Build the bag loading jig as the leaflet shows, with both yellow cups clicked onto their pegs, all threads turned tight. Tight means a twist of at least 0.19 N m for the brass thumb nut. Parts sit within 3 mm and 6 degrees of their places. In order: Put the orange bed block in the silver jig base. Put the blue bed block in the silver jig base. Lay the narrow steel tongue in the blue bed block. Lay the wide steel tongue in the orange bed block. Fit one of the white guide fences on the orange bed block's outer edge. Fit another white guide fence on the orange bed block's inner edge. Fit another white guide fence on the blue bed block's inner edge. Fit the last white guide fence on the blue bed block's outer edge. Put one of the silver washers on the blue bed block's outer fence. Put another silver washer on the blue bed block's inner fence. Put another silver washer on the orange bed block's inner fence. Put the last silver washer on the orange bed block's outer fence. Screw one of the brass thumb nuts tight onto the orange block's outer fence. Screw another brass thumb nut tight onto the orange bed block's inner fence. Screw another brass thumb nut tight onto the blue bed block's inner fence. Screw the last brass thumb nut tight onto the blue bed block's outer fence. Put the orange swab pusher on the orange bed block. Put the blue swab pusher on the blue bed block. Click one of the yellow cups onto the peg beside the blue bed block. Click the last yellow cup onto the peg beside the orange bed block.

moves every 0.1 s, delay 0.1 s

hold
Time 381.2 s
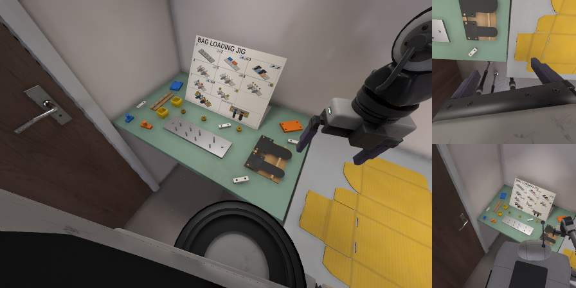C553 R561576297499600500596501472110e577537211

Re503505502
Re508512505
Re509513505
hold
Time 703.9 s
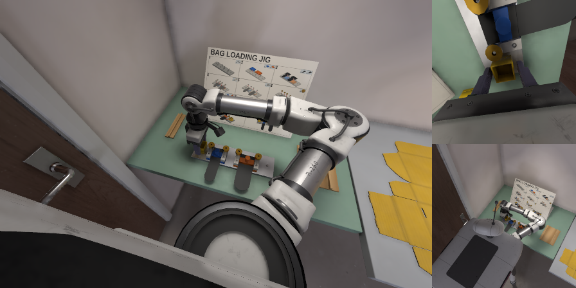C553 R483630341499600498470498405054e568568310

R500474501
R497477508
R495484517
R491491532500499500500
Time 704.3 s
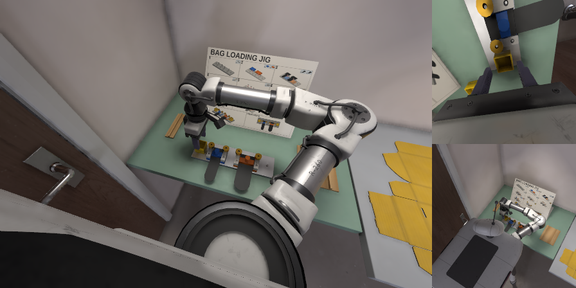C553 R483621342499600499470498405054e567563310

R488495544
R486498553500499500500
R485499555500498500500
R487501548
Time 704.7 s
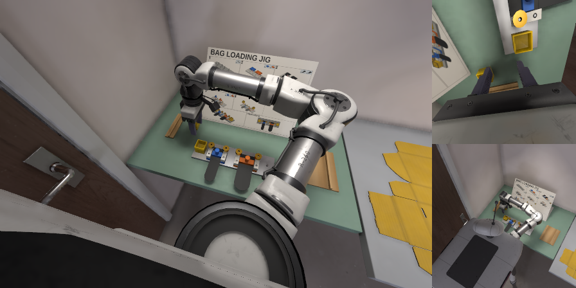C553 R479618359499600498471498404054e559562318

R490503538501499500500
R494504524
R497505512
R499504504
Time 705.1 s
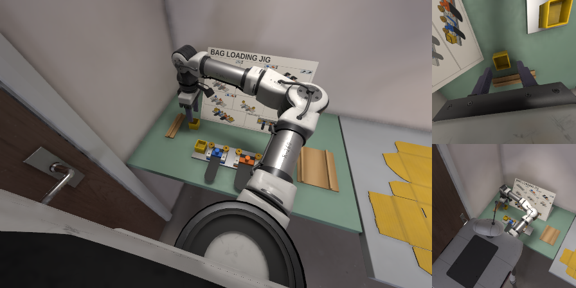C553 R474619374499600498473498404054e549563325

hold
R500501500
hold
hold
hold
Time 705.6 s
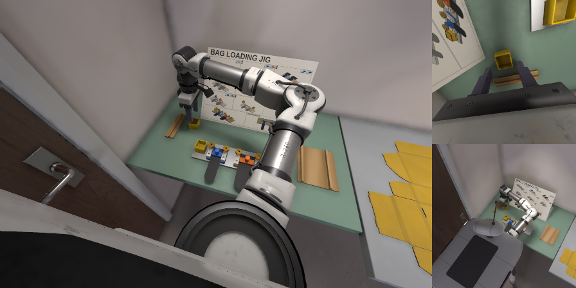C553 R474620376499600499473499404054e549564325

hold
R500504500
R499509500
R499518500
R499524500
R500525500
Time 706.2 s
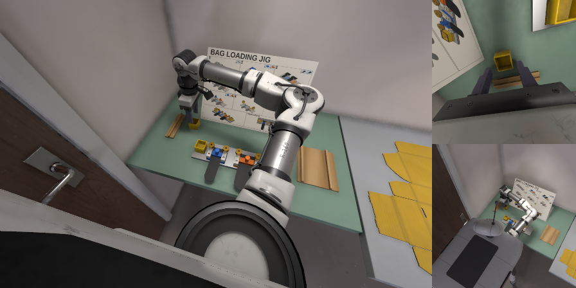C553 R474624376499600499473499404054e549565325

R500521500
R500516501e501512500
R500512500
R500507500
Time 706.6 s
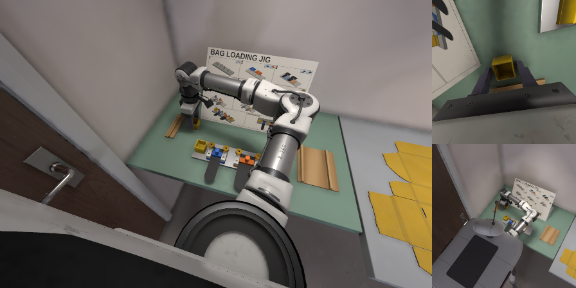C553 R474632376499600499473499404054e549570326

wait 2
R500500500500500500460
R500500500500500500460
R500500500500500500460
hold
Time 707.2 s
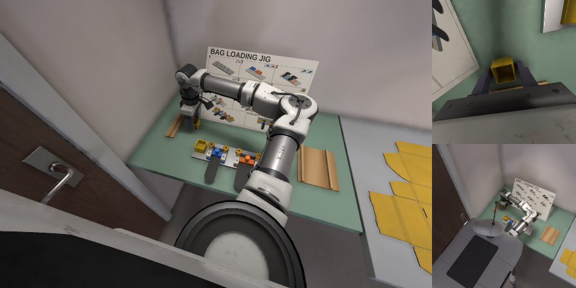C553 R474634376499600499473499404054e549571326

hold
R500500500500500500460
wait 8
R500494500
R500485500
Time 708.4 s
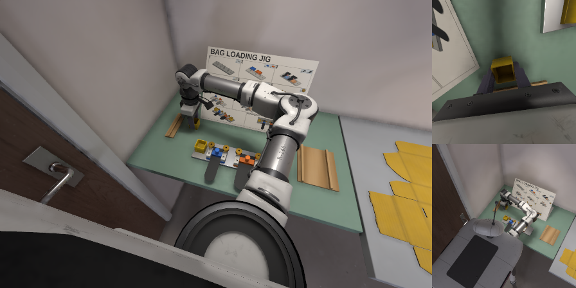C553 R474634376499600499473499404039e549571326

R500472500
R500464500
R501464499
R503470497
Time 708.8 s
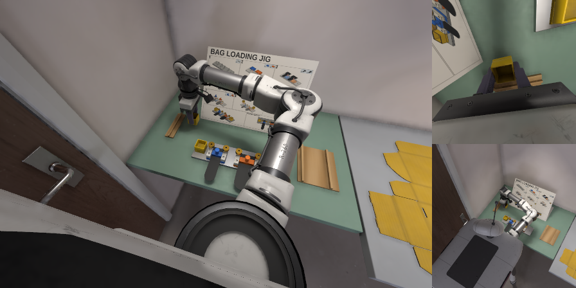C553 R474624376499600499473499404039e549566325

R512479491
R523486484
R535492475500501500500
R543496468
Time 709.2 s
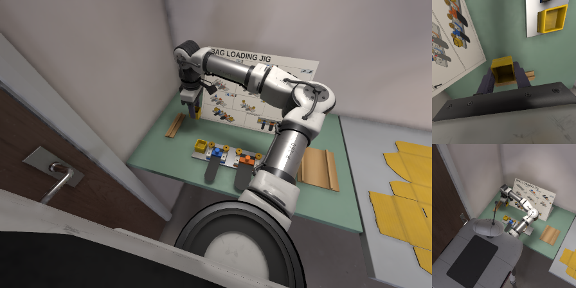C553 R479614372499600499473499404039e553561322

R548499465
R550500464
R550501463499501500500
R550501463e537507451
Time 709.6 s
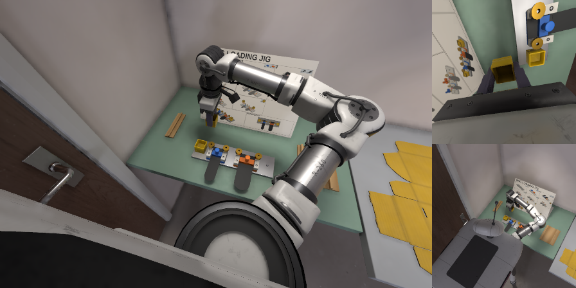C553 R497613359499600500472499404039e571561306

R550500464
R550500464
R550500463499501499500
R549500463
